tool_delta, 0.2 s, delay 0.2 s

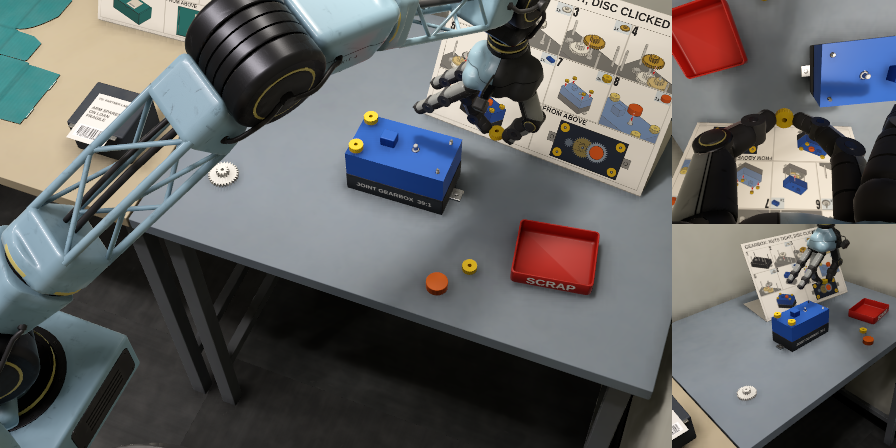R 189 1126 1011, 0 100 0, -85 0 53, 19, tips 0 -22 176, 30 125 157, 0 20 177, -30 126 156. Base. Camera 1291, -5 80 59, 100 6 0

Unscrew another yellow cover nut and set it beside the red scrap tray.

R493456509501500590485t500509496i500502499m500487495r500500500 B500500500
